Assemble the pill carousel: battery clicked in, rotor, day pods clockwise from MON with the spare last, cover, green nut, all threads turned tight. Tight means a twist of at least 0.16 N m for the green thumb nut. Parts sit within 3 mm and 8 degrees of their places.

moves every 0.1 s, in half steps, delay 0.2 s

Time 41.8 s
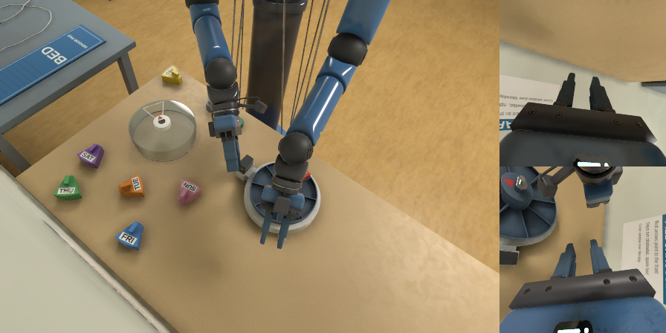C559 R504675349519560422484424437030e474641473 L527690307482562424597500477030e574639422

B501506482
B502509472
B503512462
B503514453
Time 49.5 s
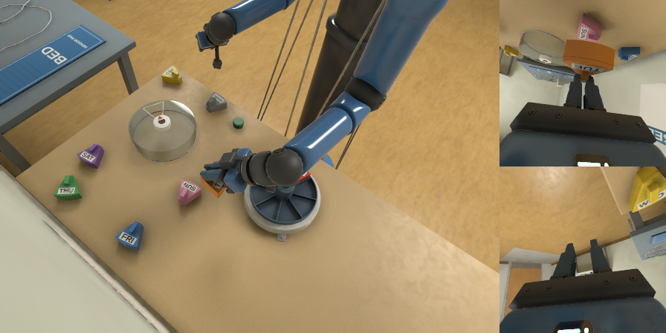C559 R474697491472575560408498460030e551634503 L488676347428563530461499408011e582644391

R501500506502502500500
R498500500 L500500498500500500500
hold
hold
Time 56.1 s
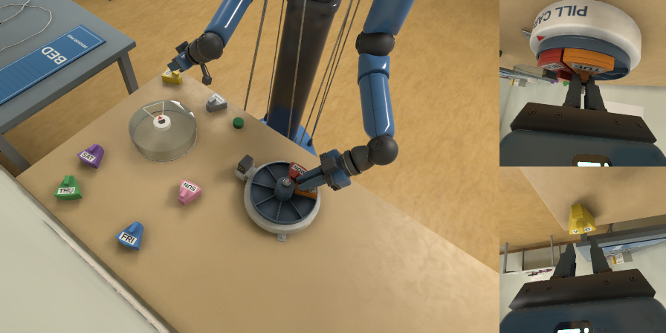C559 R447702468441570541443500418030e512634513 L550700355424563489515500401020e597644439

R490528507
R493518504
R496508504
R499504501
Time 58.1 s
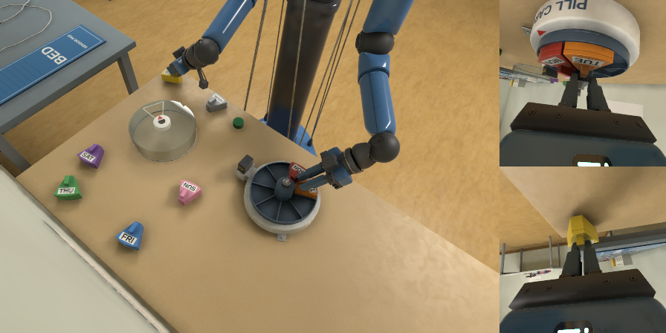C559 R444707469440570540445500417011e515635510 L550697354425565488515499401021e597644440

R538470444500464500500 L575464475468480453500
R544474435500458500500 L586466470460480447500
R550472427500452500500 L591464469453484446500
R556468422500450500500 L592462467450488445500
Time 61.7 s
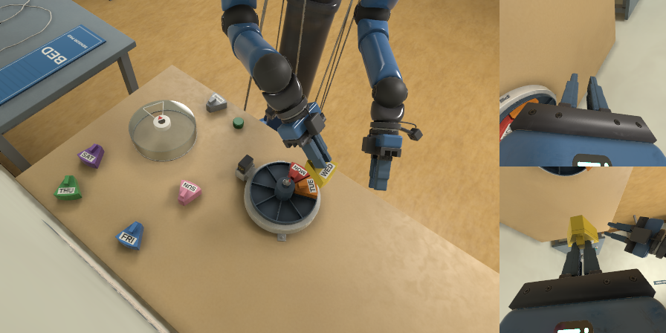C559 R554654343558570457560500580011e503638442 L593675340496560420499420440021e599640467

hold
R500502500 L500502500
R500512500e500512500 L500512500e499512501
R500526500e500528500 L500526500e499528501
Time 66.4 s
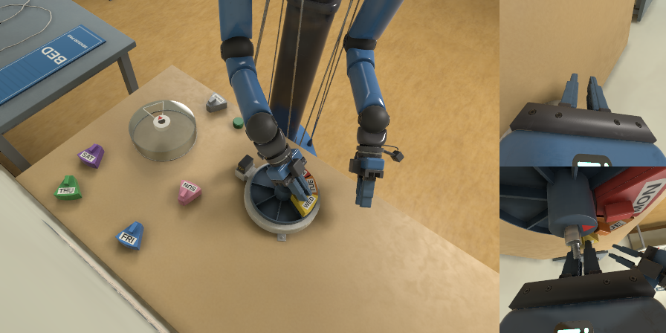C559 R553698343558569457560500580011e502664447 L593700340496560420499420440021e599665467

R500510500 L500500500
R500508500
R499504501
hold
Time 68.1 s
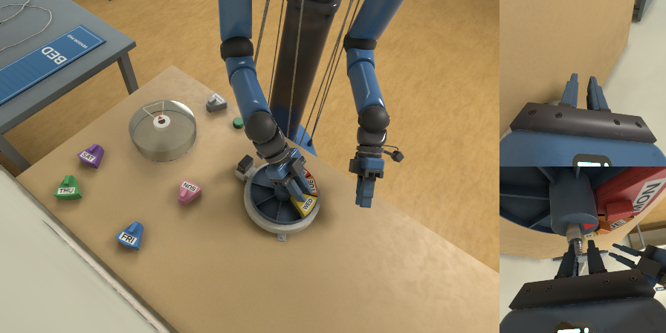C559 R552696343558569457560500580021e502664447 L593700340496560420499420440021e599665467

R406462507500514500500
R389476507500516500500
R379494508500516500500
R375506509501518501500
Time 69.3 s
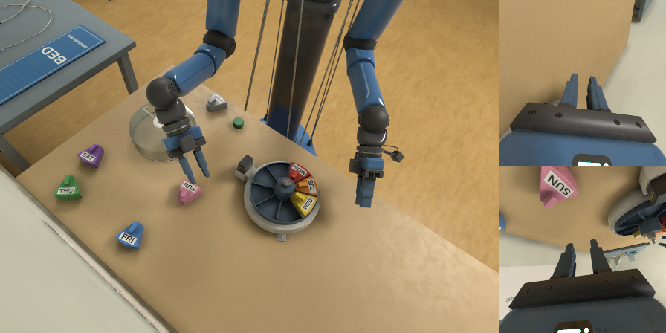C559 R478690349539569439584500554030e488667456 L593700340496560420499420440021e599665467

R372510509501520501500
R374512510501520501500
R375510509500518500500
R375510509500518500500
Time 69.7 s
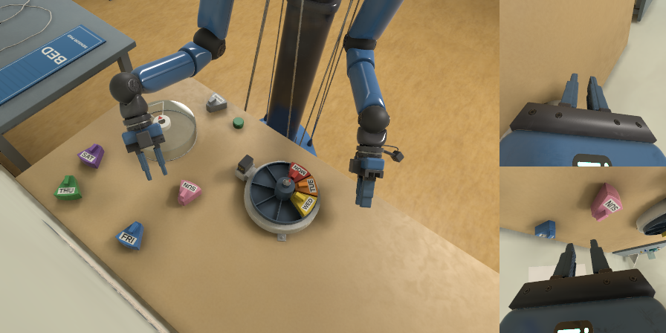C559 R450692351530569434591500541030e481665454 L593700340496560420499420440021e599665467

R374510510501518501500
R374510510501518501500
R374510510501520501500
R375510512500520503500
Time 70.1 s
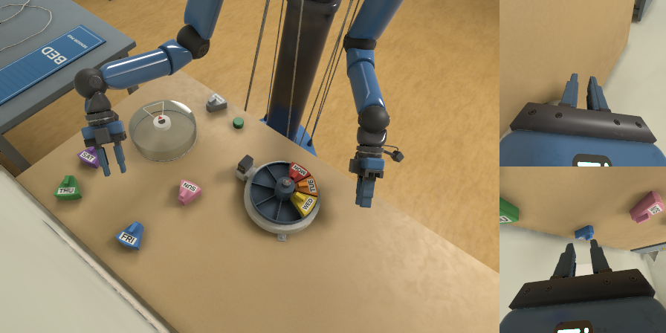C559 R422695354521569431596499529030e469662449 L593700340496560420499420440021e599665467

R383510512500516503500
R398508510500514500500
R426504505500512500500
R455502504501508501500
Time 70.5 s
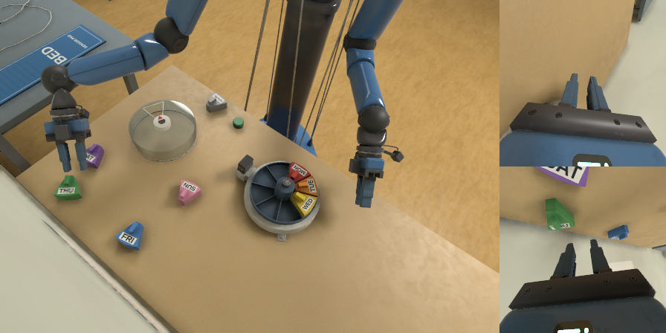C559 R395697356511569429599500516030e455654445 L593700340496560420499420440021e599665467

R480500502501504501500
R494500500
hold
hold
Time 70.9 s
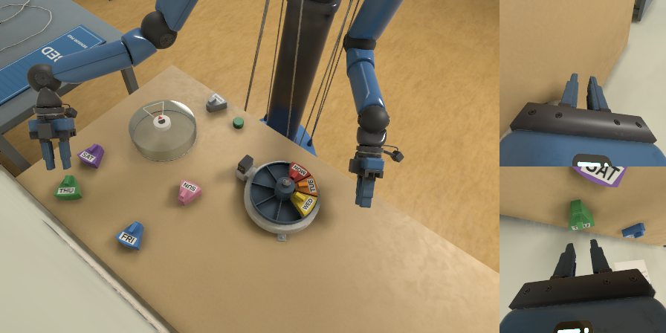C559 R386698357508570429599500511030e448649443 L593700340496560420499420440021e599665467

R500514494
R502528487
R504536483
R504540483500502500500
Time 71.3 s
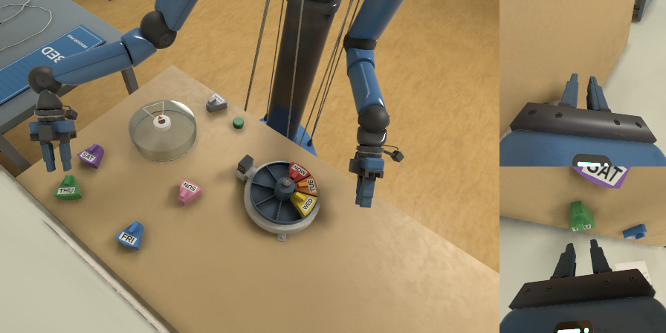C559 R386700356508570429599500511030e447648443 L593700340496560420499420440021e599665467

R502534485
R502526490
R502516493
R502508496
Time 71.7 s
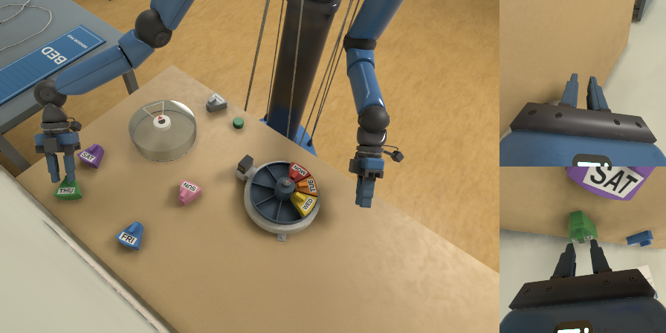C559 R387708352507570429599500510030e445645439 L593700340496560420499420440021e599665467

R499504499
R500502500
hold
R500500500500500500470
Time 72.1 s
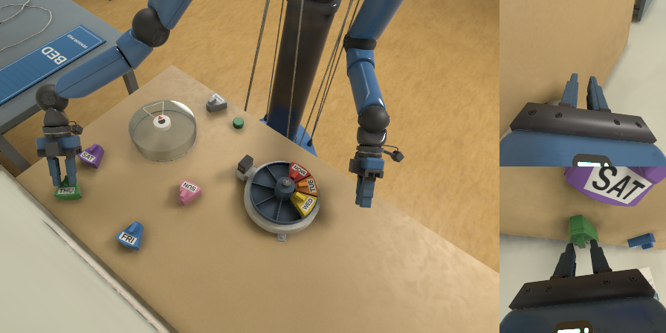C559 R387710352507570429599500510030e444643438 L593700340496560420499420440021e599665467

hold
hold
hold
hold
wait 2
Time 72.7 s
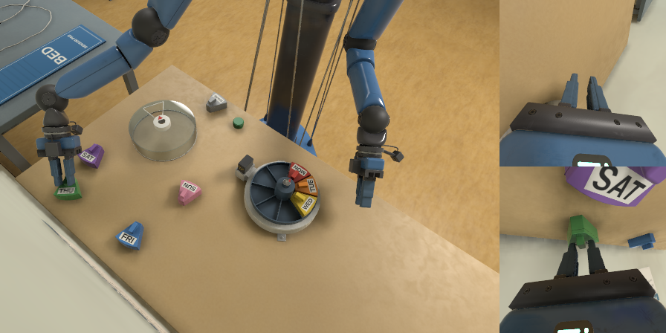C559 R387710352507570429599500510015e444643438 L593700340496560420499420440021e599665467

hold
R500492500
R503486500
R513476499
R527470497
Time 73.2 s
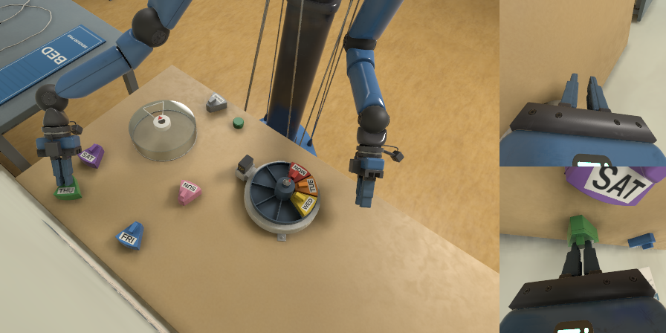C559 R387709352507570429599500510011e444644438 L593700340496560420499420440021e599665467

R555470495
R585474492
R605480490499498499500
R617482488
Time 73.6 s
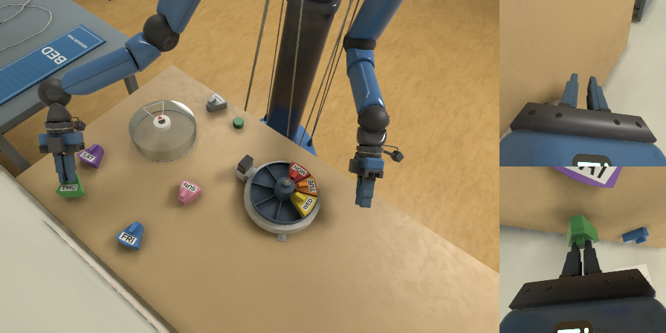C559 R393704351507570429599500510011e452650441 L592700340496560420499420440021e599665467

R622482488
R622484488
R622484488
R622484488500498500500
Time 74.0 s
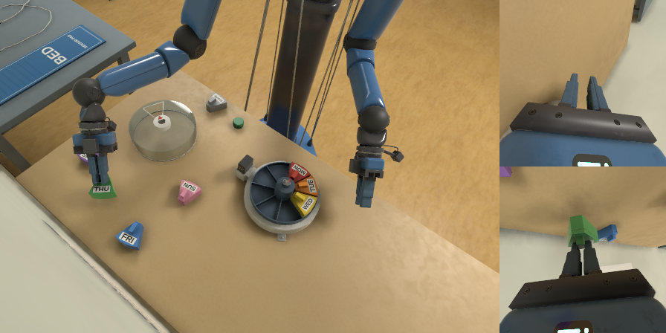C559 R418699349507570429599500510011e469661448 L593700340496560420499420440021e599665467

R621484487
R621482487499498499500
R621482490
R621484490
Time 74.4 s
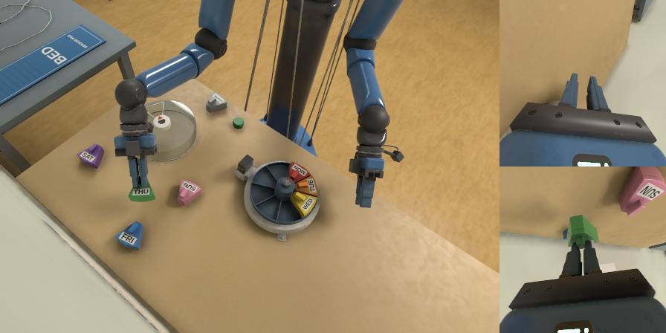C559 R446696346508570429599500511011e483666455 L593700340496560420499420440021e599665467

R621484487500498500500
R621482487
R621482490499498499500
R621484490
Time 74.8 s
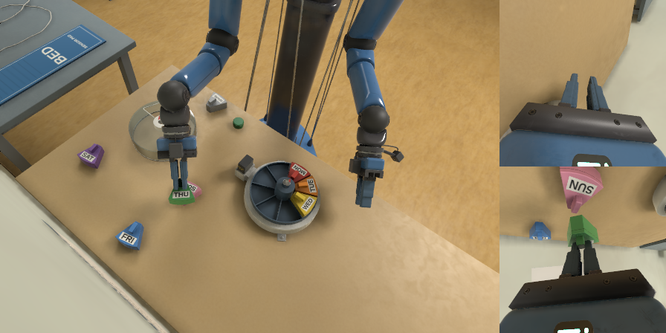C559 R473692343508570429599500512011e491668460 L593700340496560420499420440021e599665467

R621484490500498500500
R622484488
R622484488500498500500
R619484488
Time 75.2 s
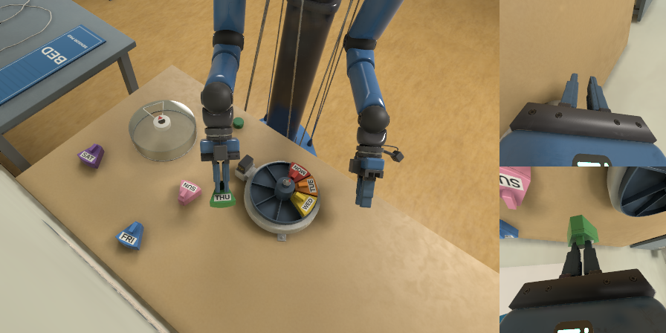C559 R500688341509569429599500512011e495668460 L593700340496560420499420440021e599665467

R617486488
R612492489499498499500
R589508494
R564524496
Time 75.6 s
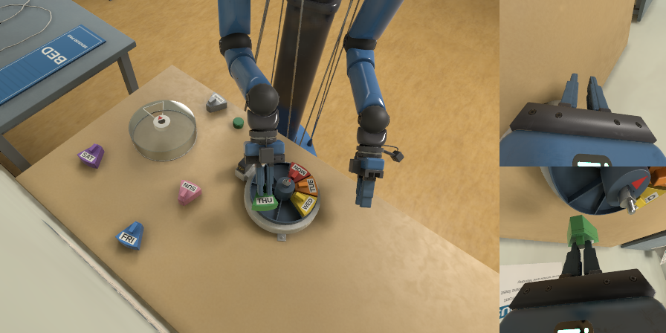C559 R527685338509569429599501513011e501667454 L593700340496560420499420440021e599665467

R534538496
R510544499501498499500
R501536501
R499524501
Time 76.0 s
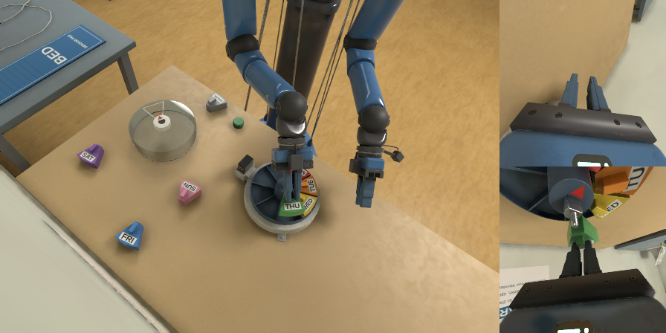C559 R542690337510569428599500513011e506665451 L593700340496560420499420440021e599665467

R499512501
hold
R500498500
hold
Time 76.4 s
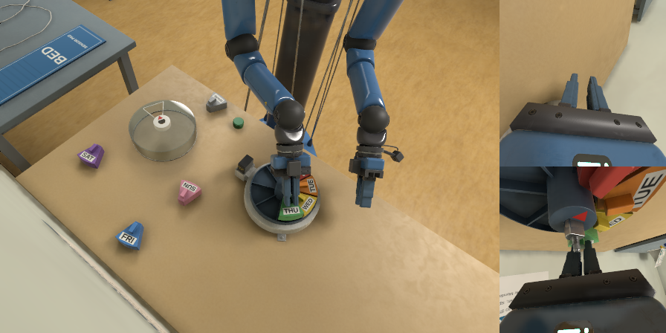C559 R542696337511569429599500514011e505666452 L593700340496560420499420440021e599665467

hold
R501500499499500501500
R501502499
R500506500
R500508500
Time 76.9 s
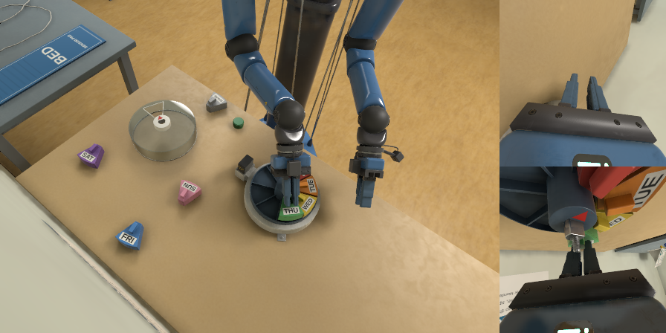C559 R542696337510569429599500514011e505666452 L593700340496560420499420440021e599665467

R500510500
R500510500
R500508500
R500508500
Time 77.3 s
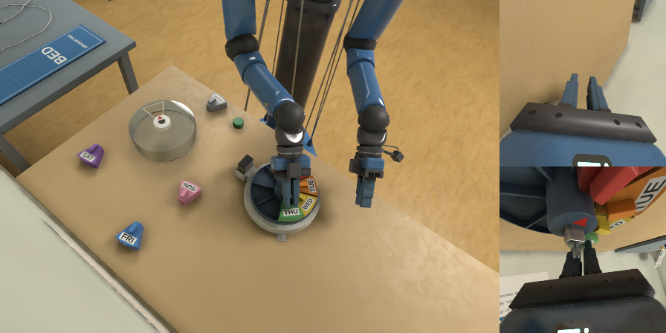C559 R542698337510569428599500514011e505666452 L593700340496560420499420440021e599665467

R500508500
R500508500
hold
hold
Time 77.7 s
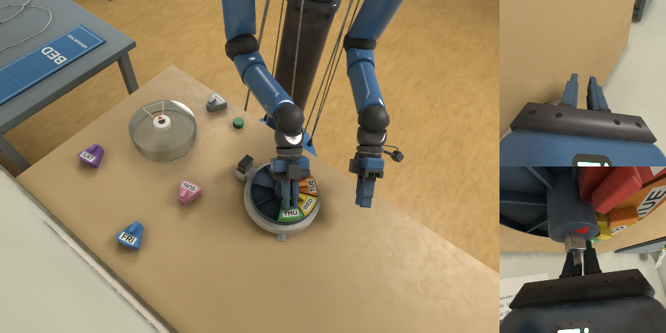C559 R542700337510569428599500514011e505666452 L593700340496560420499420440021e599665467

R500500500
hold
R500500500500500500510
hold
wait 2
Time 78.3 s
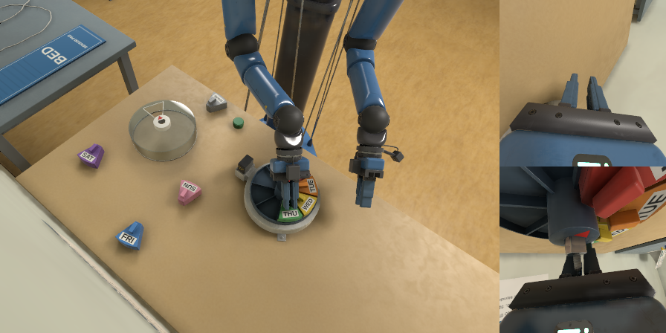C559 R542700337510569428599500514011e505666452 L593700340496560420499420440021e599665467

R499498501
R499494501
R500488500
R494478500500502500500
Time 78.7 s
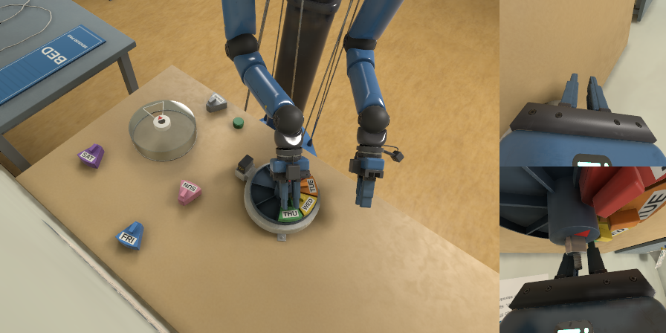C559 R542700337510569428599500514021e505666452 L593700340496560420499420440021e599665467

R482472498500504500500
R459476494500506500500
R435482492500510500509
R408492489500514500500
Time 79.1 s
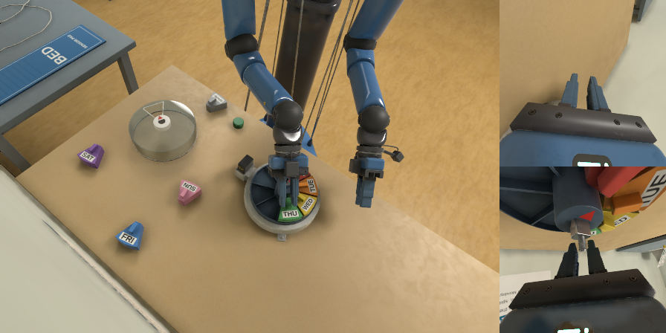C559 R539695336509569428599500512021e505666452 L593700340496560420499420440021e599665467

R390500487500516500500
R383504485500518500500
R382504484500518500500
R383504485500518500500
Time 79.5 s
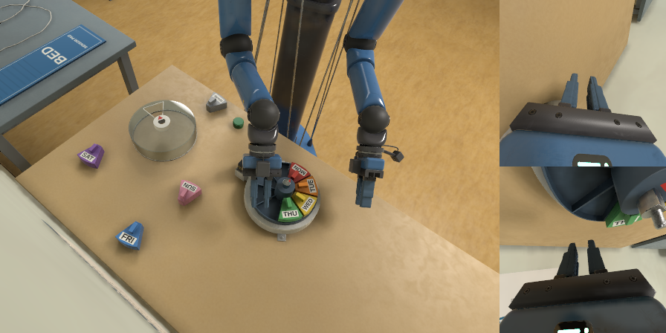C559 R518694334501569428600500501029e501666453 L593700340496560420499420440021e599665467

R383504485499520501500
R383506485499520501500
R382506486501518501500
R382504486501518501500
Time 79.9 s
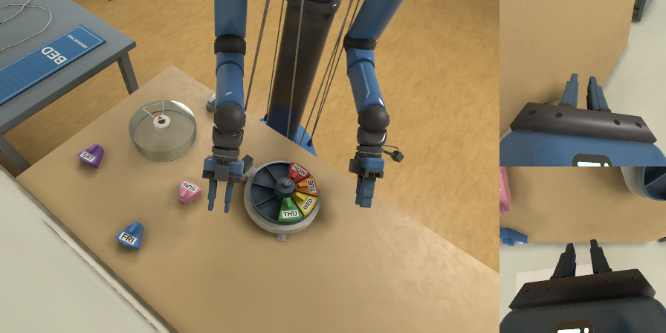C559 R492695330491569428599500487030e496666452 L593700340496560420499420440021e599665467

R382504486500518500500
R383506488500518500500
R385504487500518500500
R396504487500518500500
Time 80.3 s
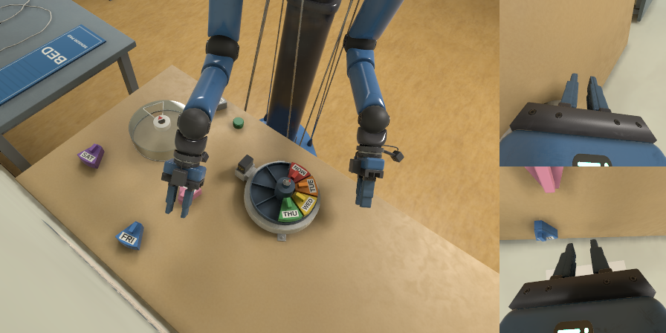C559 R465697327481569430597500474030e491665447 L593700340496560420499420440021e599665467

R408502489500516500500
R435502494501510501500
R461500495501506501500
R482500498499504501500
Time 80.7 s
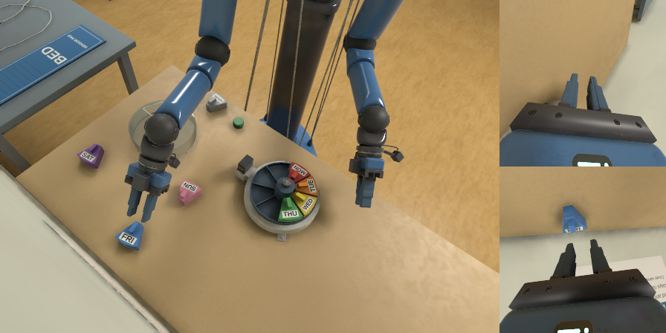C559 R443697324473569433593500462030e484661440 L593700340496560420499420440021e599665467

hold
hold
hold
R500512494
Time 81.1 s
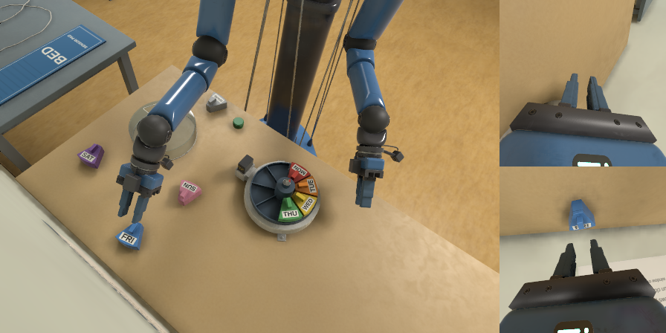C559 R439698324471569434592500460030e482660438 L593700340496560420499420440021e599665467

R498528489501500499500
R495536486
R494538484
R495534486
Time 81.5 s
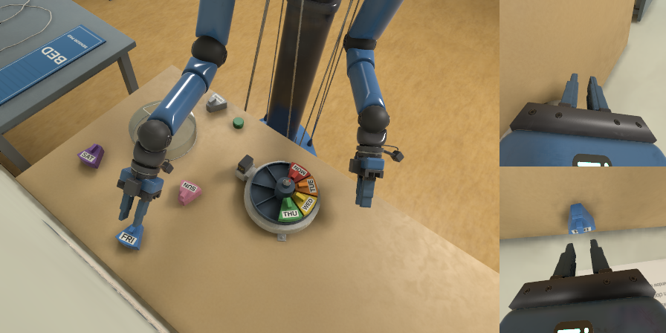C559 R439702322472570434592500460030e482660437 L593700340496560420499420440021e599665467

R496526490
R499516493
R499510496
hold
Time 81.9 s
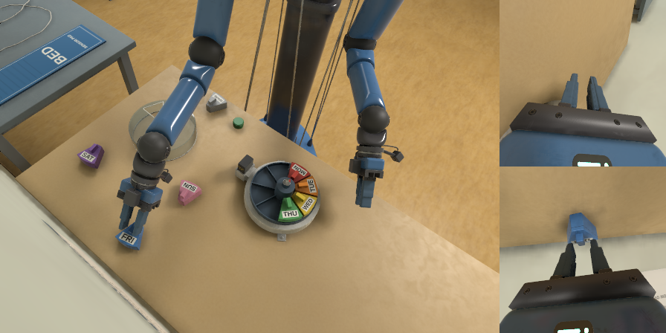C559 R438709319472570434592500460030e481658433 L593700340496560420499420440021e599665467

hold
R499500501500500500470
hold
hold
hold
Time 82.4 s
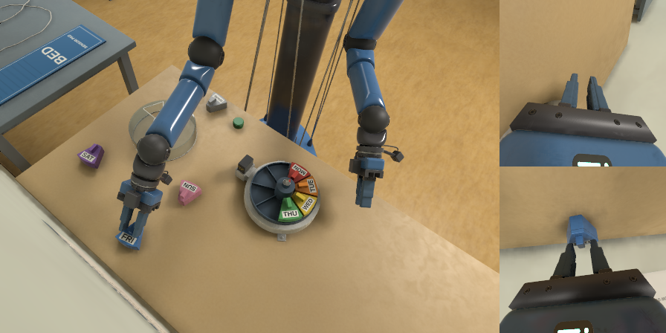C559 R437710319472570434592500460030e480657432 L593700340496560420499420440021e599665467

hold
hold
hold
hold
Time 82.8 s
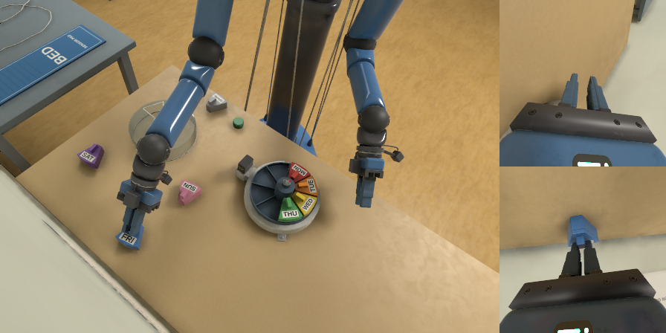C559 R437710319472570434592500460011e480657432 L593700340496560420499420440021e599665467

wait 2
R501494499
R503486500
R511474503
R525468507
R549468512500504500500
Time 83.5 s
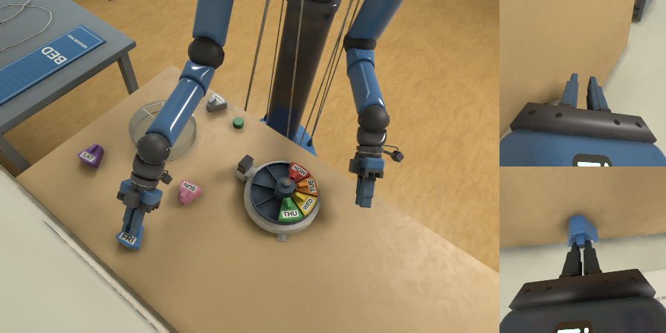C559 R438709319472570434592500460011e481657432 L593700340496560420499420440021e599665467

R573468517500506500500
R595470521500506500500
R608474523500508500500
R612476525500508500500
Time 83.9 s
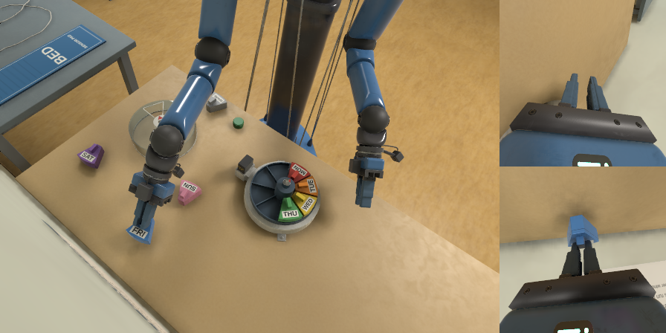C559 R448702321470570435591500458011e486660437 L593700340496560420499420440021e599665467

R612474525500508500500
R612476525500508500500
R614476526500508500500
R614476526500508500500
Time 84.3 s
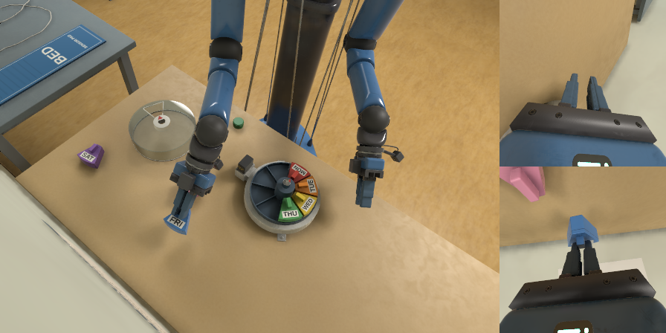C559 R473696327466570437588500453011e495664443 L593700340496560420499420440021e599665467

R614476523500508500500
R614474523500508500500
R612476525500508500500
R608480523501508499500
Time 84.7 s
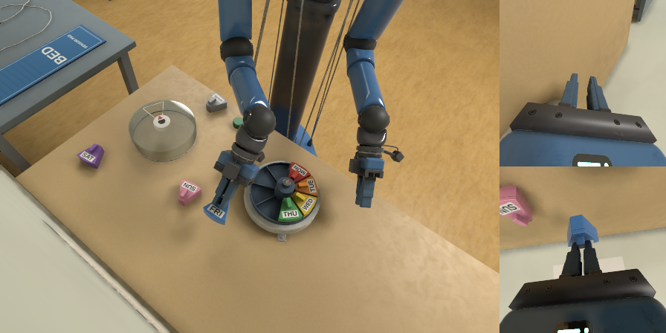C559 R498690333462569439585500447011e503664445 L593700340496560420499420440021e599665467

R601486521501508499500
R580502519
R556520514500502500500
R528536507500502500500
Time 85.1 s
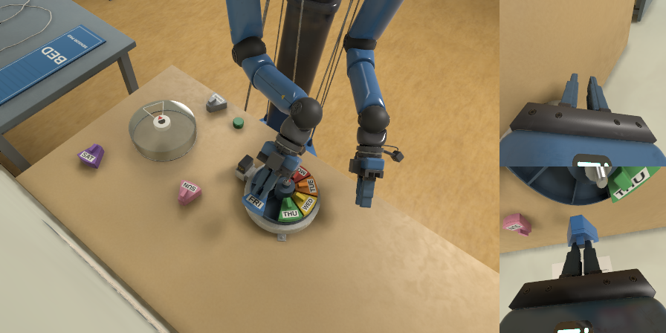C559 R522686338458570442581500442011e512662442 L593700340496560420499420440021e599665467

R510542502
R501534499
R500522500
R500510500
